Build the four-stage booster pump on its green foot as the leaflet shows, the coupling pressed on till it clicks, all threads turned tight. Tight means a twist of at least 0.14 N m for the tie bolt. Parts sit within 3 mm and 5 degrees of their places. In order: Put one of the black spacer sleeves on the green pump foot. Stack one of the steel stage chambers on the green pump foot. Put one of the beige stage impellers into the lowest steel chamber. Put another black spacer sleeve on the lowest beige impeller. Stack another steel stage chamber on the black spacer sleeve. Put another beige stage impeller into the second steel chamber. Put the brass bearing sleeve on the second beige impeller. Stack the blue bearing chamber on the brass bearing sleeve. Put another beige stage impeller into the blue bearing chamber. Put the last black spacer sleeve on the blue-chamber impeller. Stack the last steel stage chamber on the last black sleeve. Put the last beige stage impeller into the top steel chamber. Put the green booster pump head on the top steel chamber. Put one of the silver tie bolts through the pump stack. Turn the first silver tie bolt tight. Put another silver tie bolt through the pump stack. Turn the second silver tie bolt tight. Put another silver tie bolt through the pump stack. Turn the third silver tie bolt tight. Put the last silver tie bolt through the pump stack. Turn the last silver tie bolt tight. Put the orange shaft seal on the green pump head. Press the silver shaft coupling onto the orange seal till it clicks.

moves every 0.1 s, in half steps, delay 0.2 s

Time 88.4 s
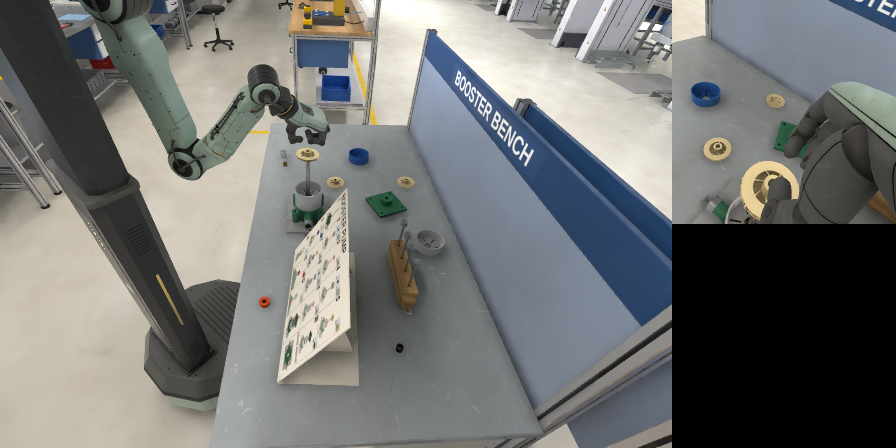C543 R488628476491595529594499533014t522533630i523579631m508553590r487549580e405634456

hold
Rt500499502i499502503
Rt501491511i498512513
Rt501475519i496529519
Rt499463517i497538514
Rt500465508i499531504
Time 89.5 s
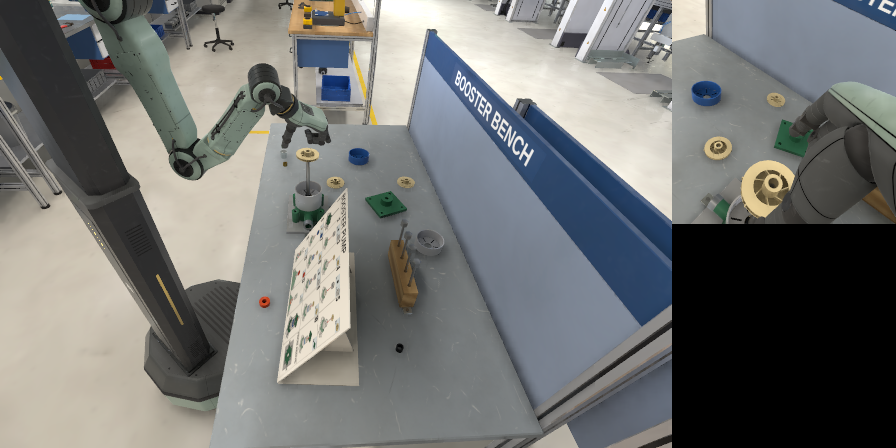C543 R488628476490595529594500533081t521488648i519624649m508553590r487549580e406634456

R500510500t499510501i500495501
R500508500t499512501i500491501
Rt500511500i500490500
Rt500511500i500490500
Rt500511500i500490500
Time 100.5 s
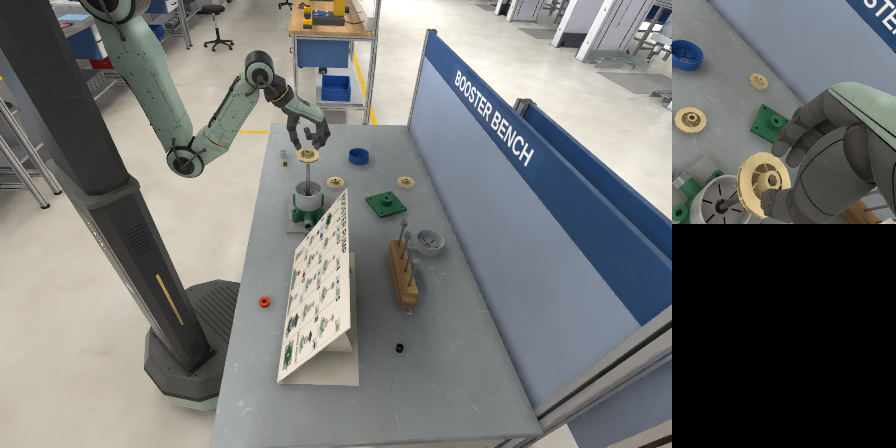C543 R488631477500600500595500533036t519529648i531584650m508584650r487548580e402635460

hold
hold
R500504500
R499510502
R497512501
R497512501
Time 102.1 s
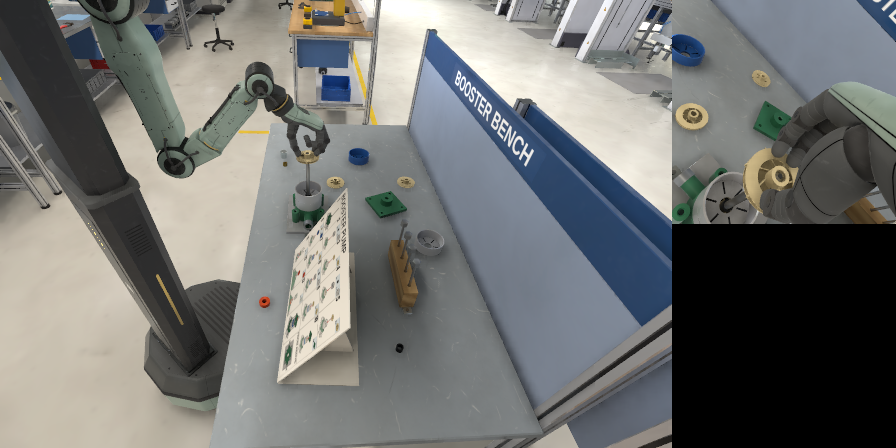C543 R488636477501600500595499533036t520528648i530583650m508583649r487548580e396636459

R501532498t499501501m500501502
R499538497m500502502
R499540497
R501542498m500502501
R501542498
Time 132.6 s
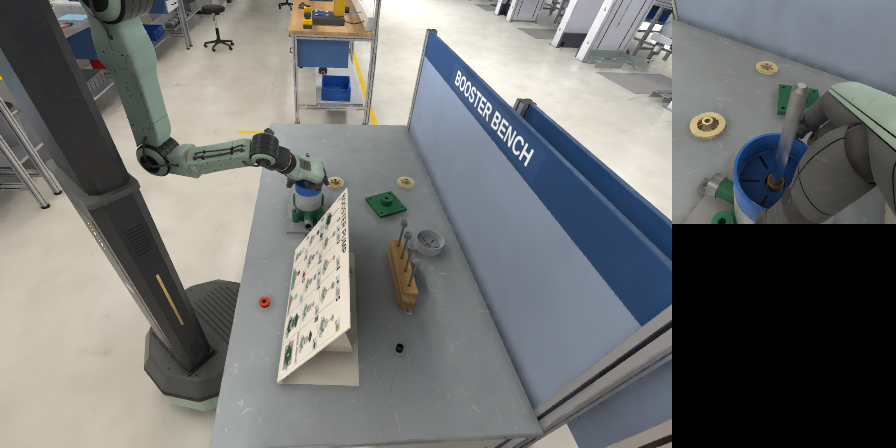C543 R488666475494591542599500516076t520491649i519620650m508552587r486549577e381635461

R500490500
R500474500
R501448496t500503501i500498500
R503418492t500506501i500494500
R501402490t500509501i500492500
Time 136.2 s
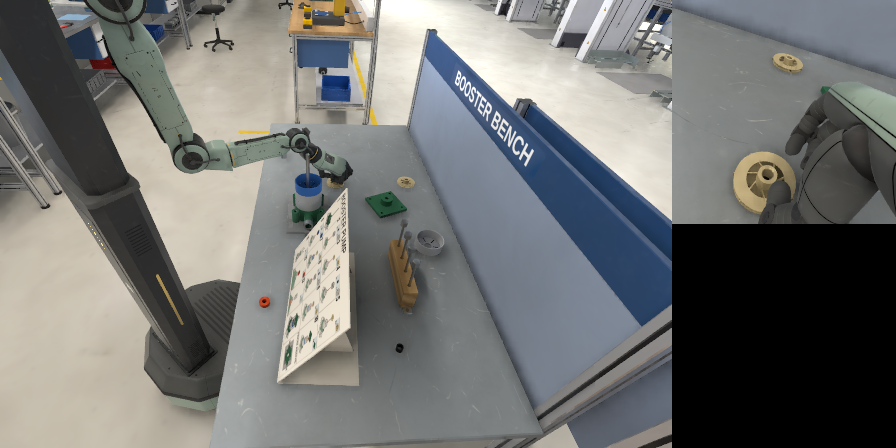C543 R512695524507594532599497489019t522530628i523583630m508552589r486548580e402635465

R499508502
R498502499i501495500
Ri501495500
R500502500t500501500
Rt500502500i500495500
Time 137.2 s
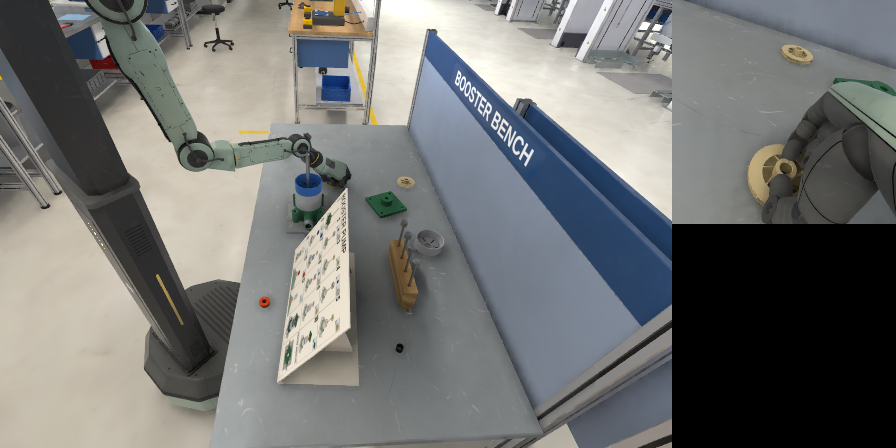C543 R512701527507594532599496489007t523537629i524574631m508552589r486548580e404634467

R499468497t501509497i502490496
R497440491500498500500t500507498i501492497m500500496r500500496
R489422477500494500500t500505498i501494498m500500496r500500497
R482414465500490500500t500506497i501493497r500500497
R477412454500488500500t501507497i502492496m500500496r500501497
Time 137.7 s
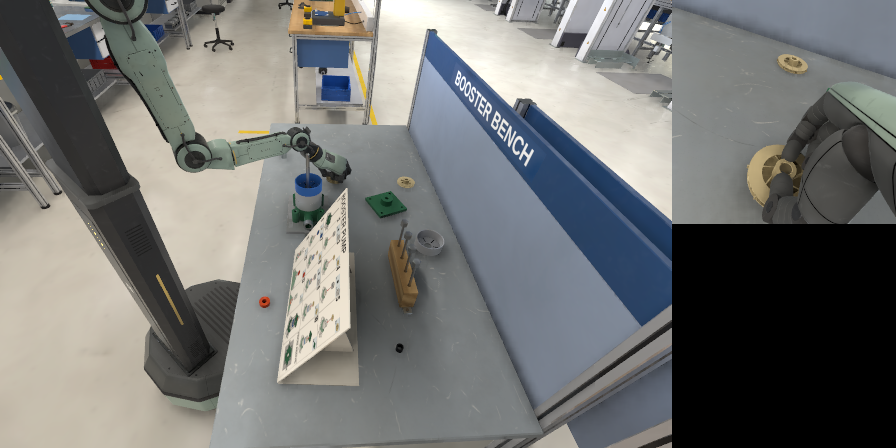C543 R512692525507594532599496490006t523537628i524572631m508552584r486549575e402635466

R474414451499486502500t501508497i502491496m500500496r500501497
R475414449499486502500t501509496i502490495r500501497
R477414450500486500500m500500497r500501497
R475416449500486500500t500511496i501489495m500501497r500501497
R475416449499486502500r500501498
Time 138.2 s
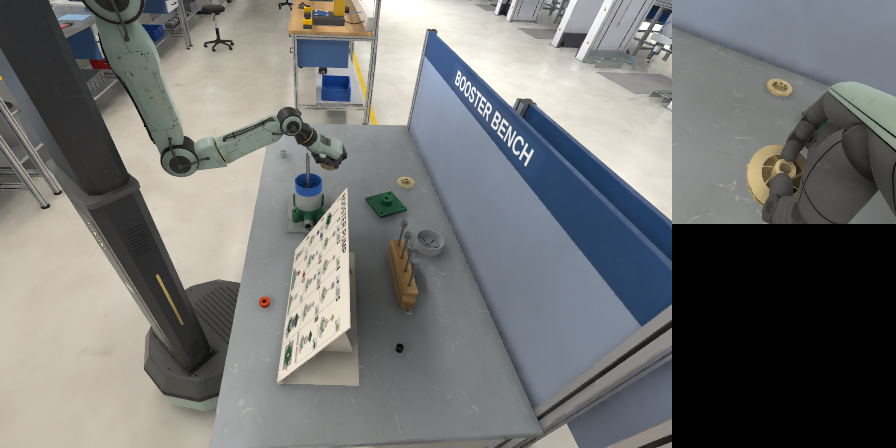C543 R505668513503594533600496502006t523537628i524572631m508553579r486550570e395636461

R477414450499486502500
R477414450499486502500
R477414448499486502500
R476416447499486502500
R473422442499484502500
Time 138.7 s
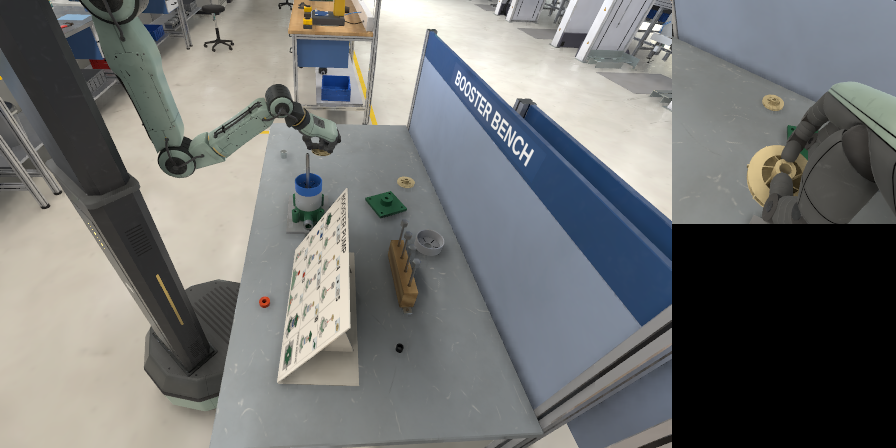C543 R498645499499595533599496514006t523537629i524572631m508554576r486551568e395636460

R470440437499482502500
R467474430499482502500
R469504435499484502500
R477518454
R489520477
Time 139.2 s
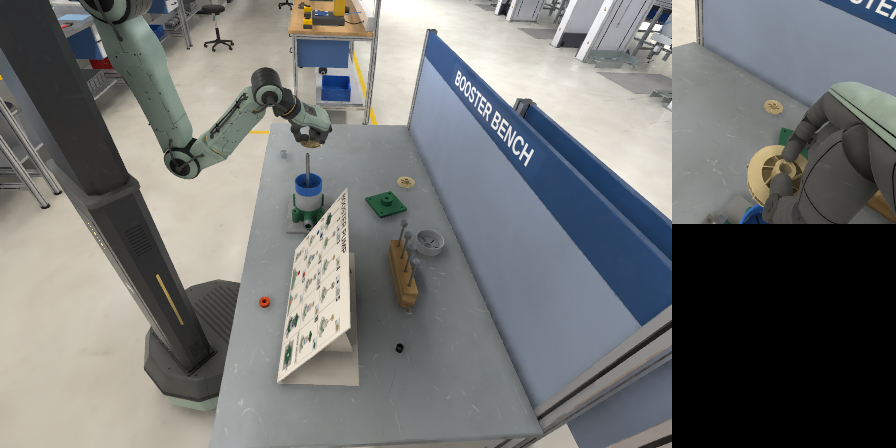C543 R491631483495595532596496528006t523537629i524572631m508554576r486551568e401635458

R496512492500498500500t501510496i502490495r500501499
Rt500506497i501493496m500501499
R501500498499500502500t500504498i501495497
hold
R500500500
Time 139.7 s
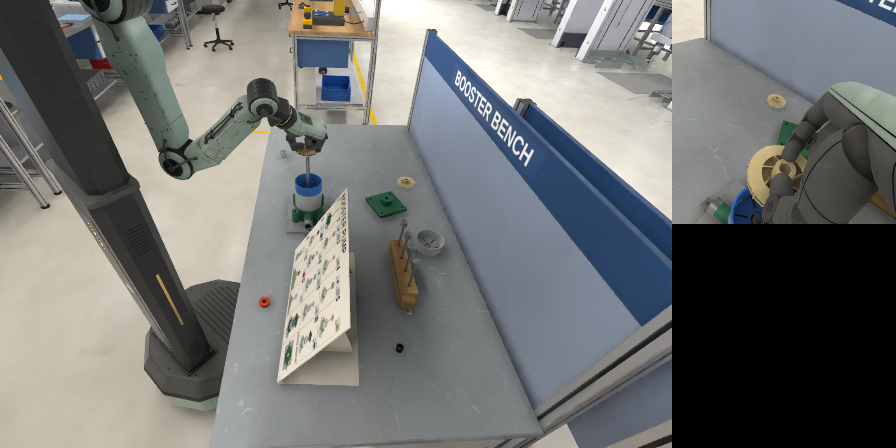C543 R488634477493595532595496532007t523537628i524572631m508554575r486552567e398635457

R501502503
R502510501501500498500
R503516499501500496500
R502520501
R502522501
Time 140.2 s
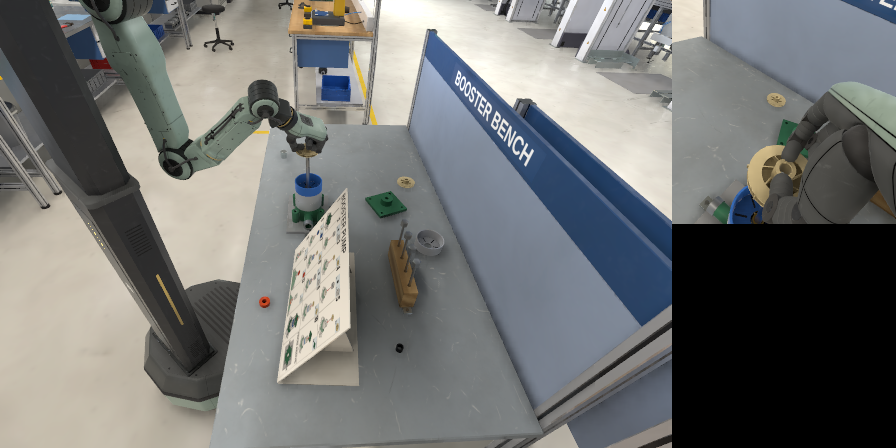C543 R488636477493595532595496532007t523537628i524572631m508555575r486552567e398635457

R499522502
R499524504t500505499i501494498m500500501
R501532504t499506498i501493497
R501540503t500507498i502492497
R501548503t500508497i502491496
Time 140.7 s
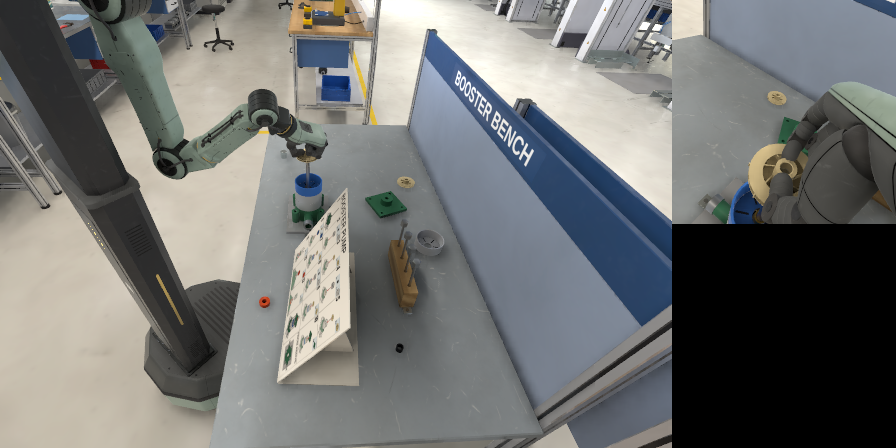C543 R488641477494594532595495532007t523537628i524572630m508555575r486552567e394636458

R501556503t500509497i502490496
R501560503t500510497i501489495
R501562503
R501560503
R500560500
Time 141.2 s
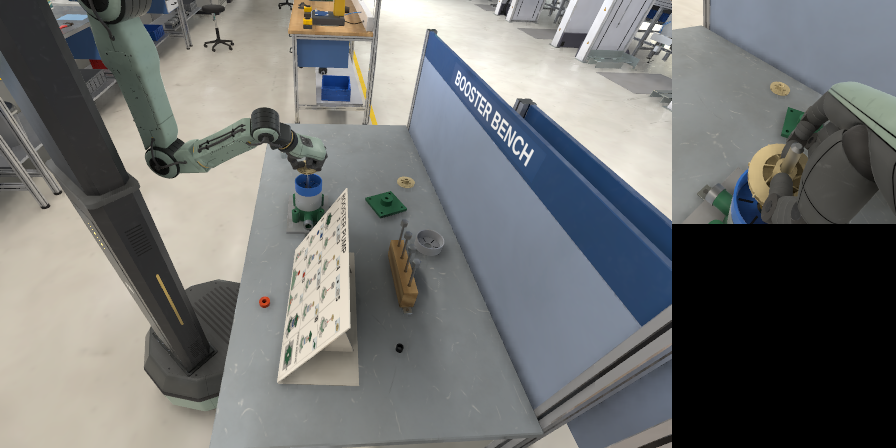C543 R488652477494594532595495532007t523537628i524572630m508555576r486552567e388636459

R500560500
R501550503t500506498i501494497
R502524501t500501500i500499500
R500504500t500499500i500501500
R502500501
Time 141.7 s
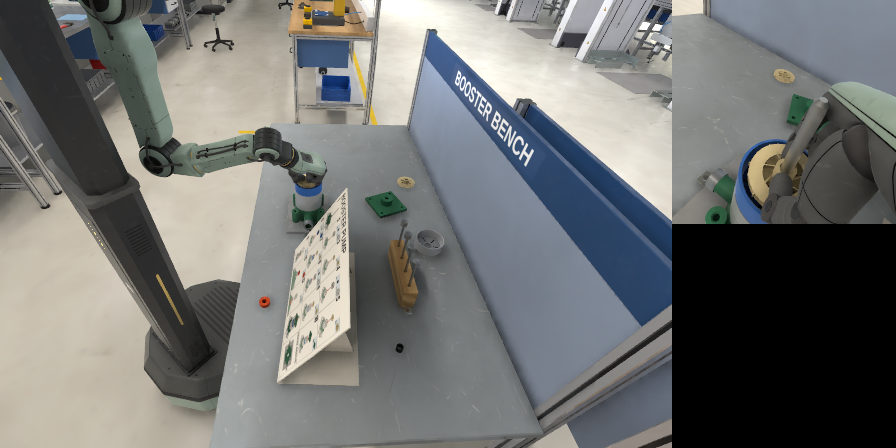C543 R488665477494594532595495532007t524537628i524572630m508555576r486552567e383636460

R502494501t500499500i500501500
R499474497497500503500t500499500i500501500
R497458495496498505500t499495500i499504500
R497452495496498505500i499507500m500499505r500498505
R499460496496500505500t499498500m500500507r500499506
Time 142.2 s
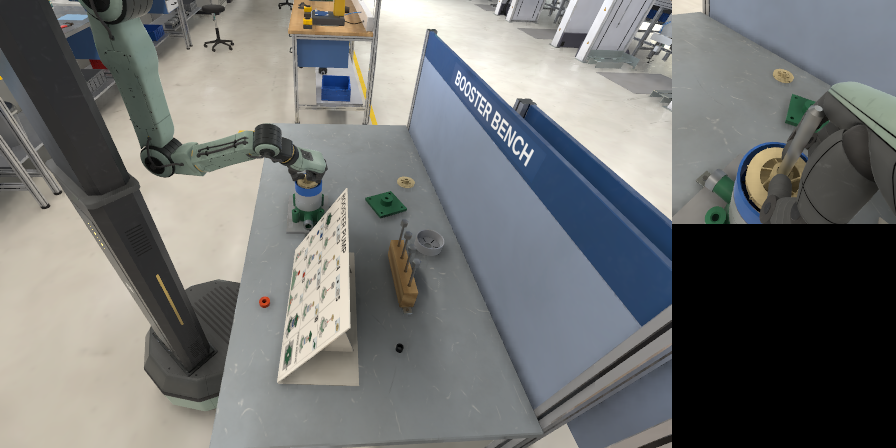C543 R488661477493595531595497532010t524535628i524574631m508555576r486552567e384636460

Rm500500507r500499508
R500496500m500500507r500499507
Rm500499506
Rm500499505r500498504
Rt500500501i500500501m500500502
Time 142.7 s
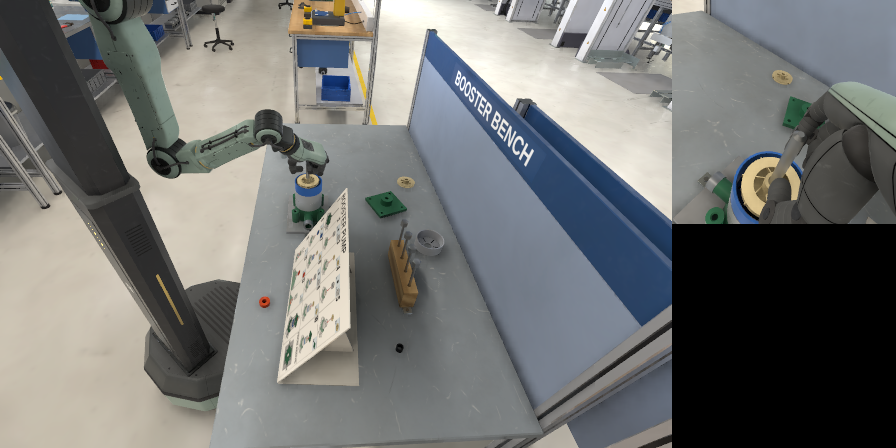C543 R488654476490595529595500532016t523532628i523580631m508554585r486550577e389636459

Rt500496507i498507510m500499501
Rt500480518i497523518
Rt500465519i497537516
Rt501464512i499534507m500500501
Rt498475502i500518500
Rt497489499i501508498
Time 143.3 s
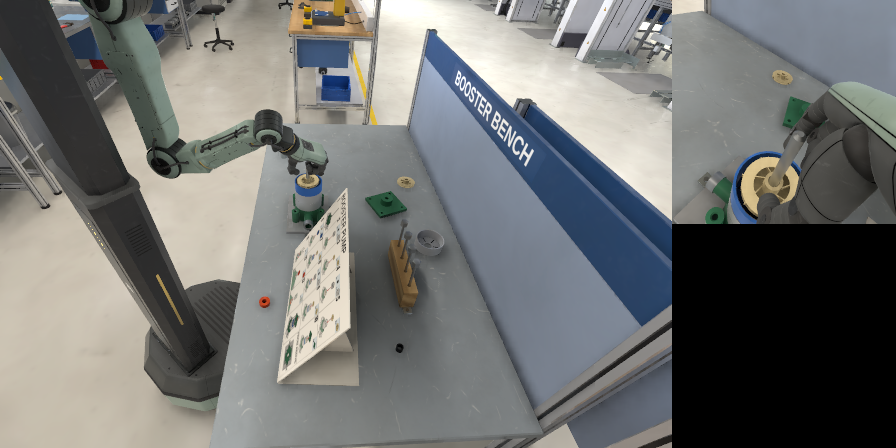C543 R488654476490595529595500532046t523514646i519604649m508552589r486548579e389636459

Rt496494499i500503499
Rt498497499
Rt500505501i500493502
R499506502t500510501i500488502
R499514502t500513501i500486501
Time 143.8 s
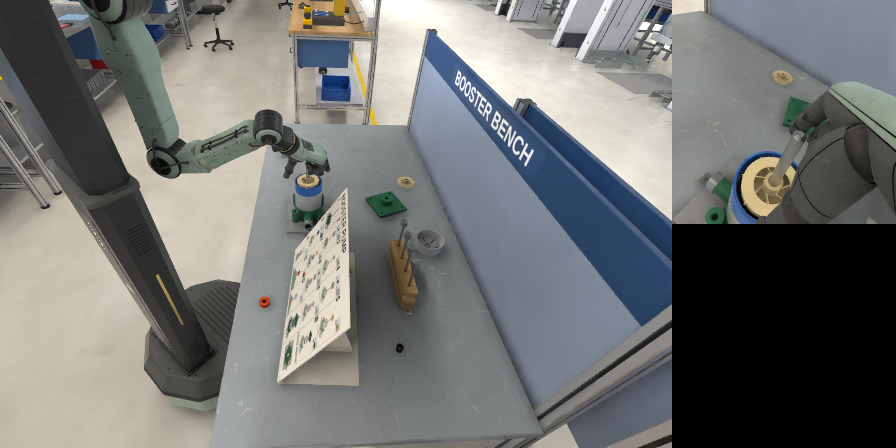C543 R488654476490595529595500532083t519487647i520625648m508552590r486548579e389636459

R499512502i500488500
Rt500507501i500490500
Rt500503499i500490500
Rt500502498i500489500
Rt500505499i500489500
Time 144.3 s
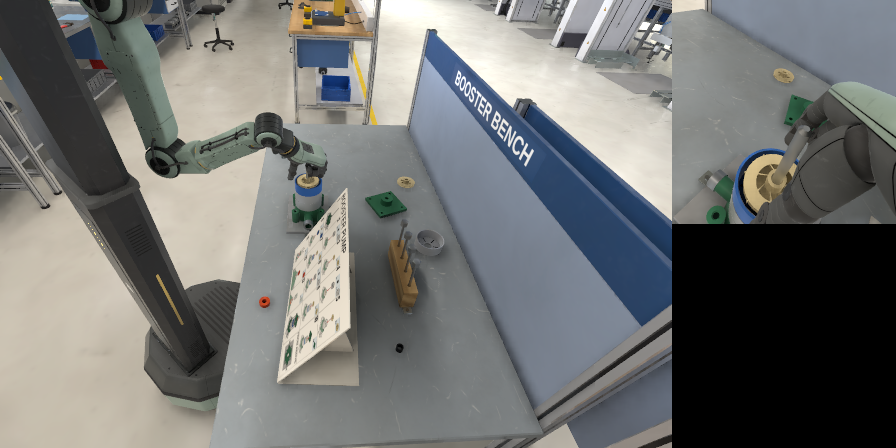C543 R488657476490595529595500532058t520502651i520607650m508552590r486548579e388636459

Rt500508500i500489500
Rt500510500i500489500
Rt500511500i500495500
Rt500510500i500495500
Rt500510500i500496500
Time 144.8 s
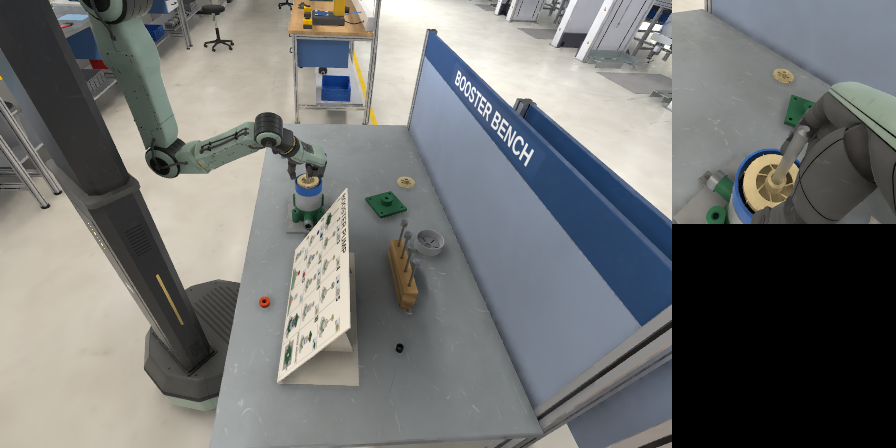C543 R488656476490595529595500532042t520510649i520590650m508552590r486548579e388636459

Rt500511500
Rt500503499i500496499
Rt501515497i502482496m500500497r500501498
Rt500501500i499500500m500501500r500500501
Rt500501500i500501500m500500501r500500501
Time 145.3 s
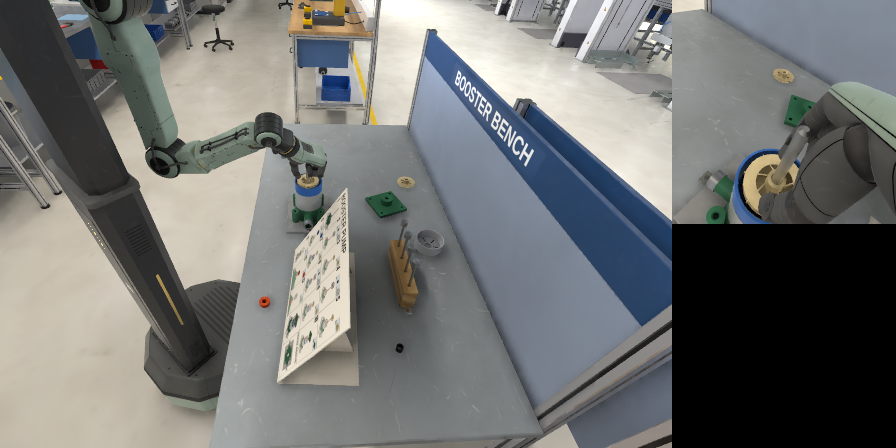C543 R488656476490595529595500532024t519525649i520584650m508552590r486548579e388636459

Rt500497501i499509502m500500502
hold
hold
hold
hold
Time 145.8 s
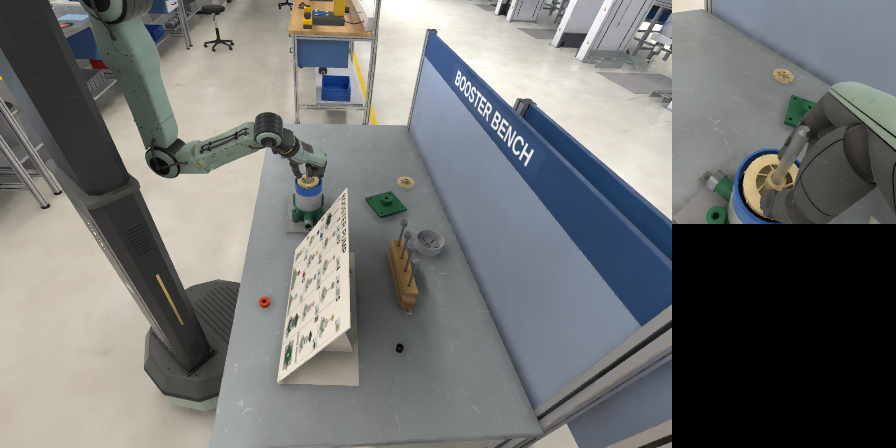C543 R488656476490595529595500532020t520528648i520583650m508553590r486548580e388636459

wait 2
R500508500
R500518500
R500526500
R500532500
R498538499t499501500i499501500
R497542501i499502500
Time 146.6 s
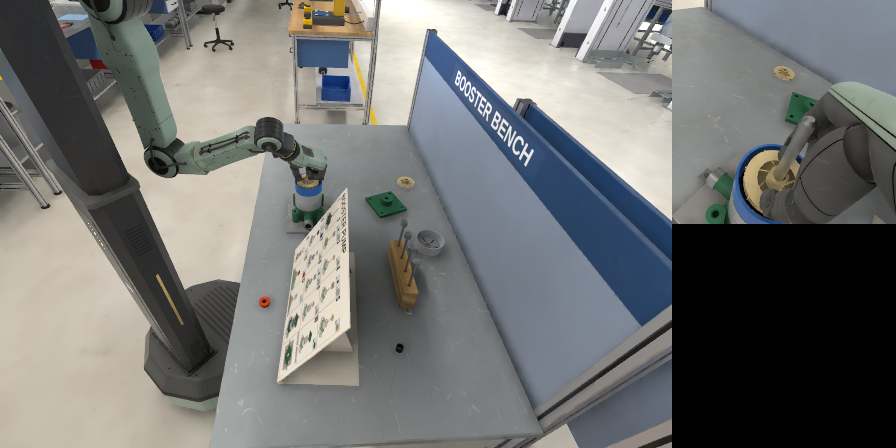C543 R488660476490595529595500532021t520528648i520582650m508553590r486548580e387636459

R499540502
R499536502
R497538501t497501501
Rt497503500i499499500m500500499
Rt498509499i500493499m500500497r500501497
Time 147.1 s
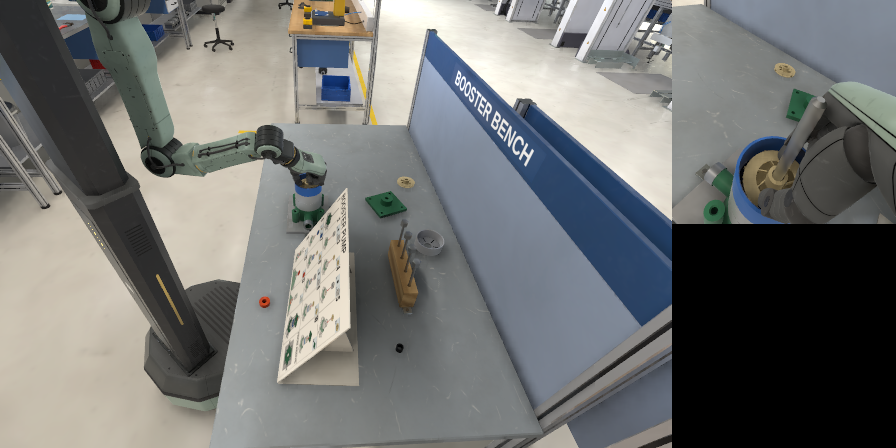C543 R488664476491595529595498532020t522528648i521582649m508553590r486548580e385636459

Rt498515496i501487497m500499496r500500496
R497536503i501487497m500500497
R497522503t497511498i500494499m500500499r500499499
R496504505t496498501i499506502m500500502r500500502
R497478503t496488503i498512503m500500503r500500503
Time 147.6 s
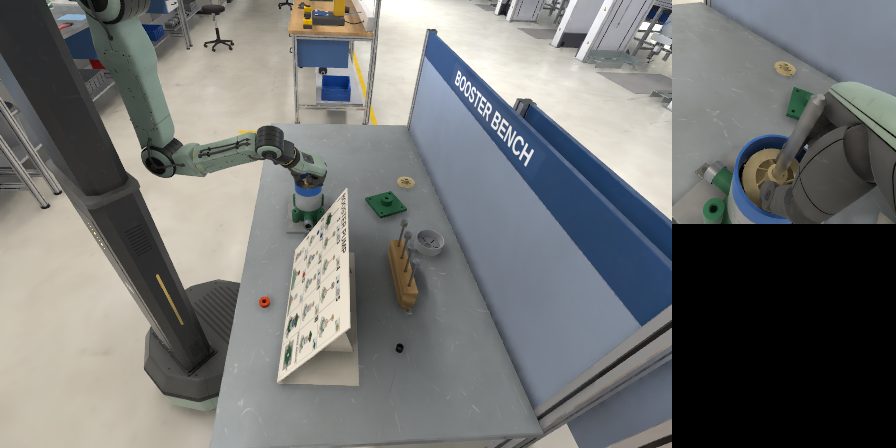C543 R488665476491595529595499532007t523537646i521574647m508552586r486548576e386636459

R497450501t498492502i499508502r500500503
R499420496t499497501i499503501m500501502
R501402490m500500501
R506394487i500499500
R510396491501498503500
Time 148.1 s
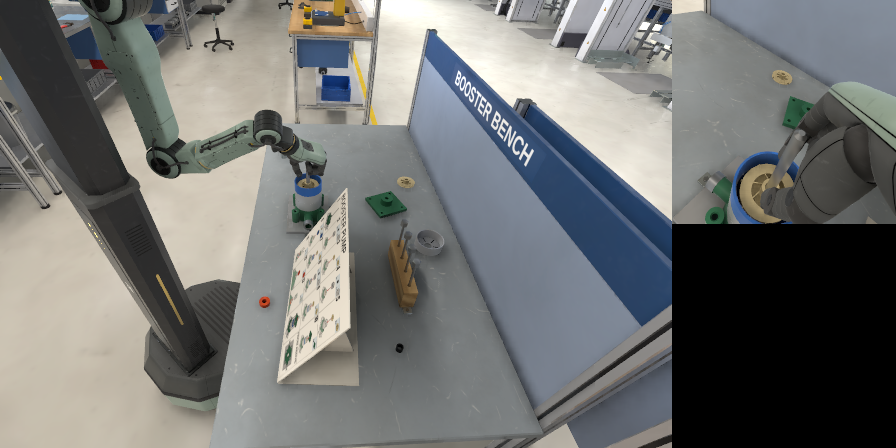C543 R488652475491595529595500532019t519530649i520583650m508552589r486548579e389636459

R520410509503496503500i500499500
R535428535506492502500
R549452561509488503500
R559474577511488504500
R562486584511488504500
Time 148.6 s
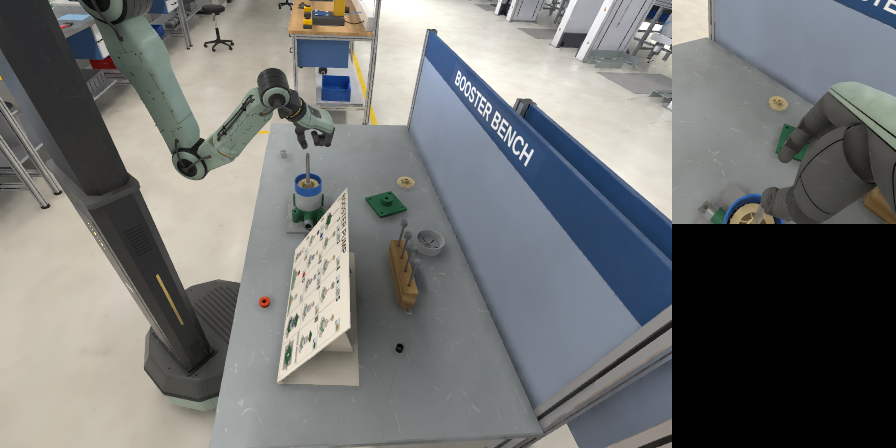C543 R494628479489594531593499536018t519530649i520582650m508552590r486548580e408634456

R562486584511488504500
R562486584511488504500
R560486584511488504500
R555488574512490502500
R545490560510492501500
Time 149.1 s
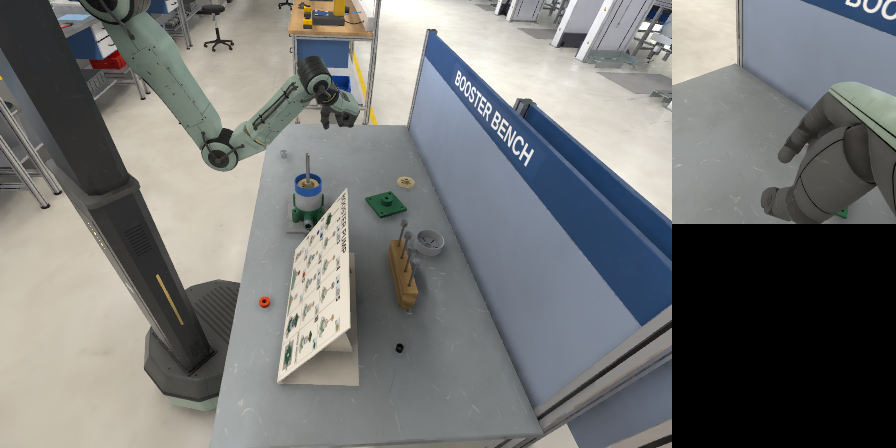C543 R509623503479590538588501547018t519530649i520582650m508552590r486548580e428628460

R525494534
R507498511
hold
hold
hold
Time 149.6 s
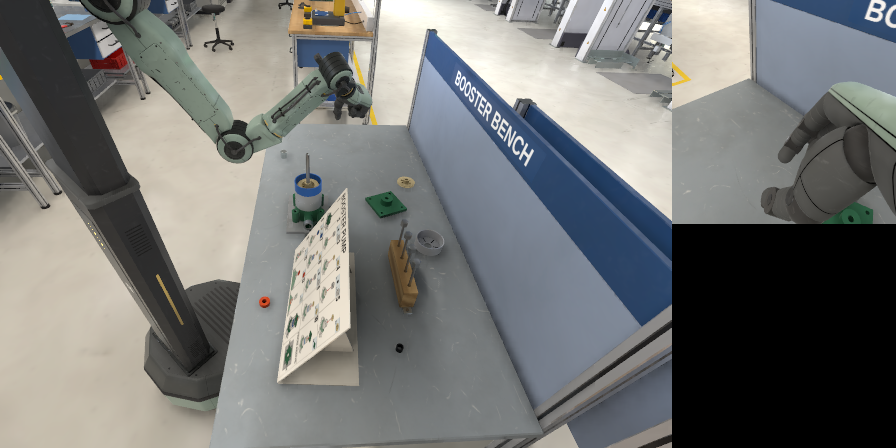C543 R517621514475588542586500552018t519530649i520582650m508552590r486548580e438623464

hold
B497500503
B492500509
B485500517
B478500523
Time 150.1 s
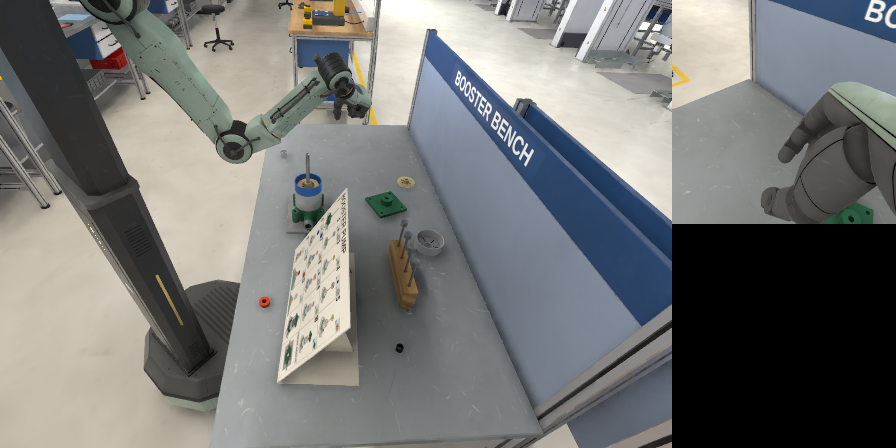C543 R516622514476588542586499552018t519530649i520582650m508552590r486548580e437624463

R496498499 B472499530
B467499537
B461499541
B456498546
B452498553
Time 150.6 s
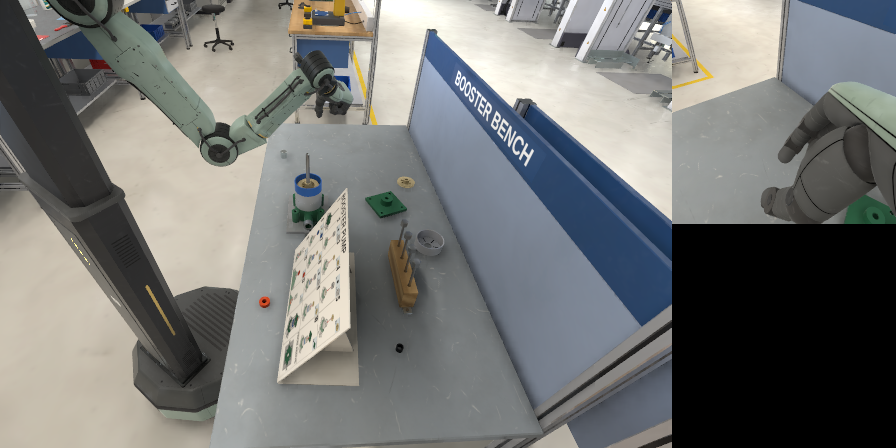C543 R499622517471588539579499561018t519530649i520582650m508552590r486548580e427624459

R496498499 B448497556
B444497559
B441497561
B439496564
B438496567
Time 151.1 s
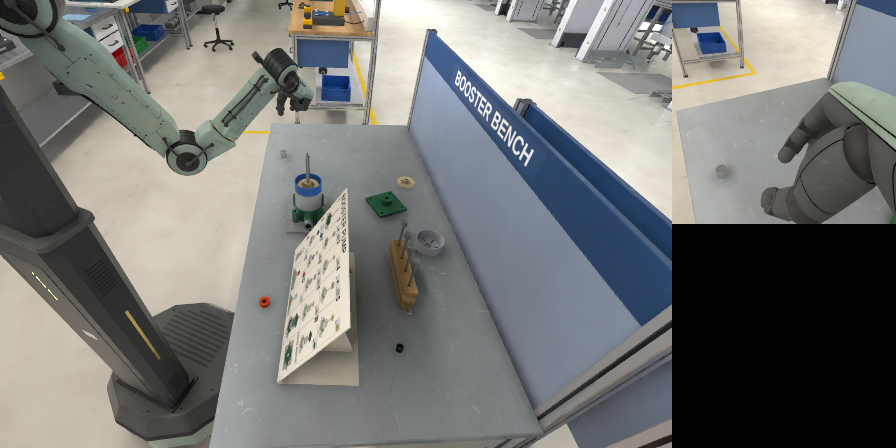C543 R465622518464588532565499576018t519530649i520582650m508552590r486548580e408624446

B437496566
B437496566
B437496567
B438496565
B440496563
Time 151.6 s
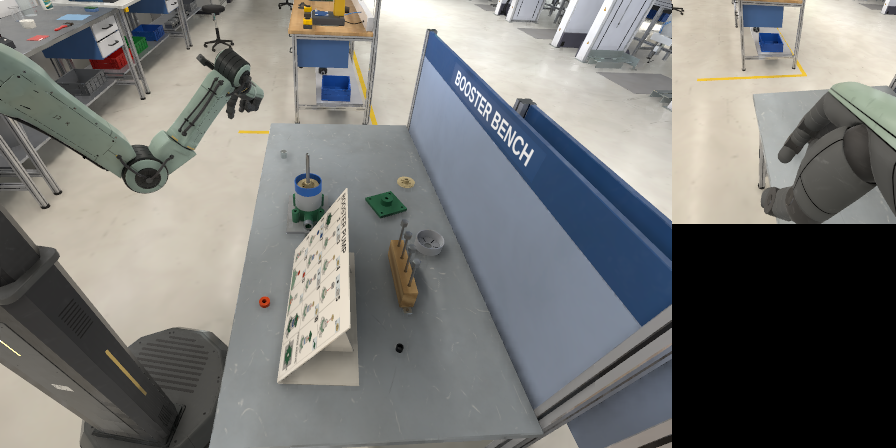C543 R424622509457588521543499590018t519530649i520582650m508552590r486548580e387624425

B442496561
B446497556
B449497552
B453497549
B458497544
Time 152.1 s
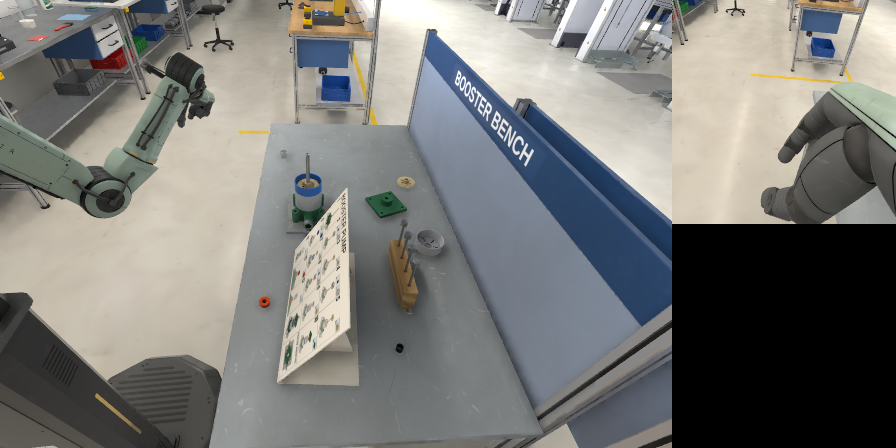C543 R390621491453588511521499598018t519530649i520582650m508552590r486548580e374624401

B464498537
R501502503 B469498531
R503502503 B475499525
B481499519
B487499513
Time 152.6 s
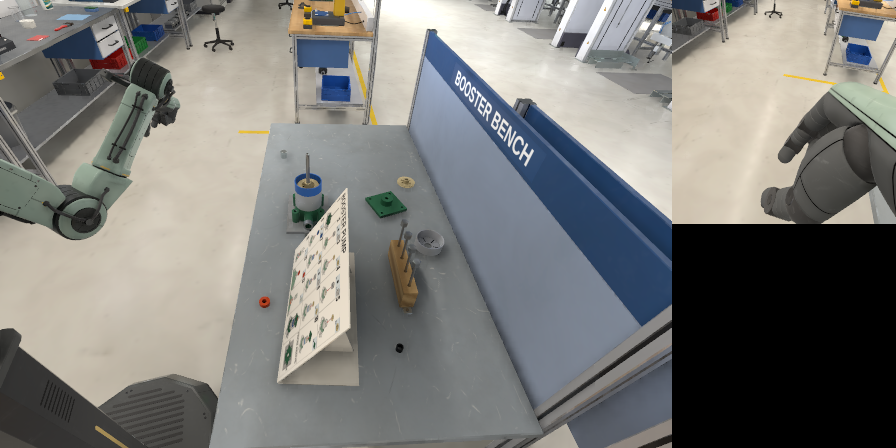C543 R372621477452588504506499600018t519530649i520582650m508552590r486548580e368624383

R501500503 B493499508
B498499501
B501499497
R499502502 B501499493
B500499488
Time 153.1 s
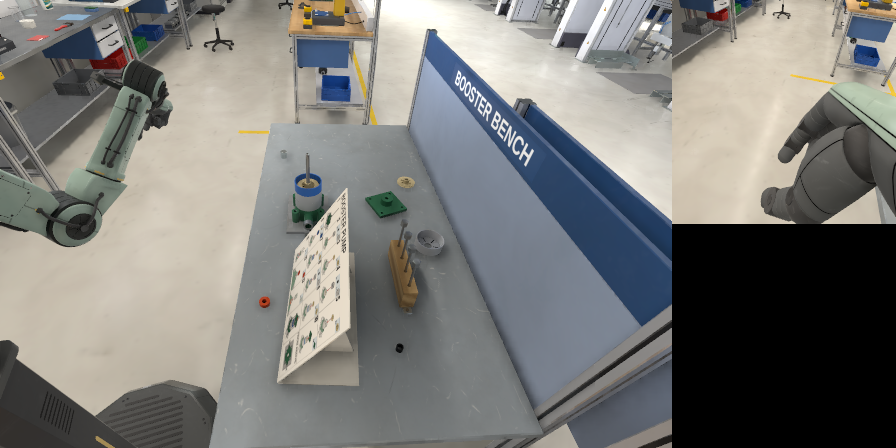C543 R369621471452588502503499600018t519530649i520582650m508552590r486548580e368624377

B500499481
B500499475
R503500499 B500499471
B500499467
B500499463
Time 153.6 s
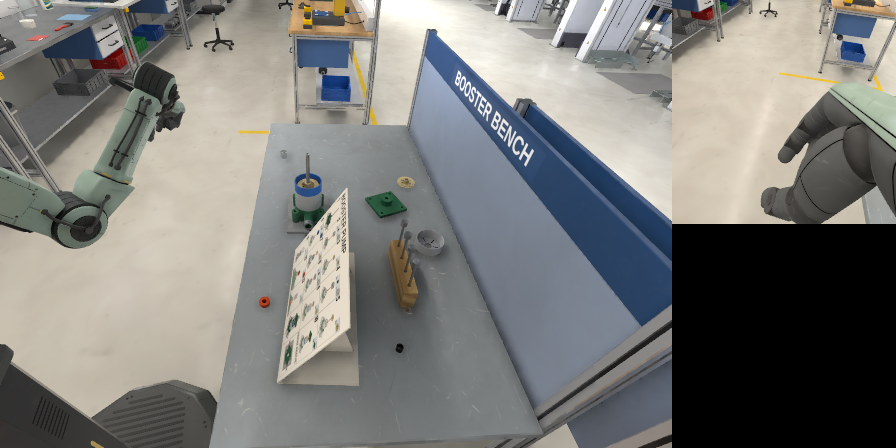C543 R379622470452588505510499600018t519530649i520582650m508552590r486548580e372624377

B500499458
B499499454
B499499450
B500499447
R502500501 B500499444
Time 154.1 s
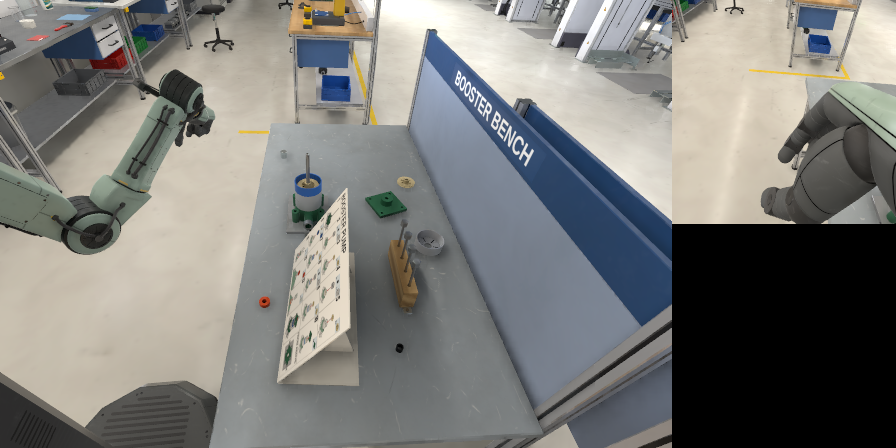C543 R403622464453588513525499597018t519530649i520582650m508552590r486548580e381624373

R502500501 B499499442
B499499439
B500499436
B500499434
B499499433
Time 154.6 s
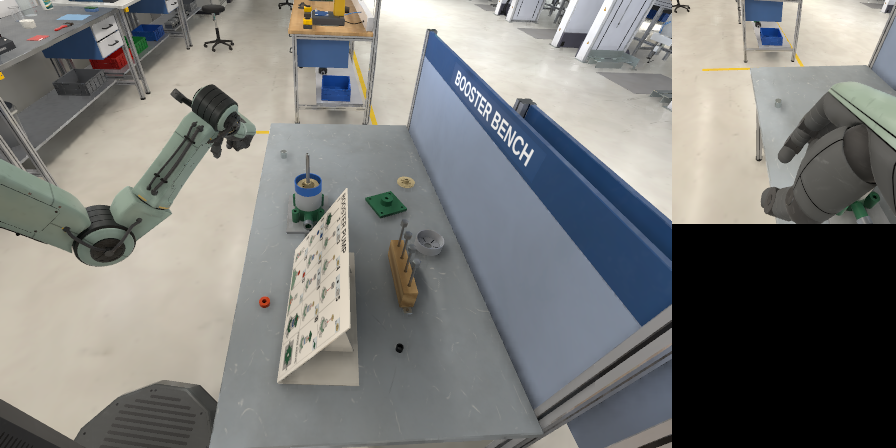C543 R436622449458588523546499589018t519530649i520582650m508552590r486548580e393624366

B499499432
B499499430
B499499430
B499499430
B499499430
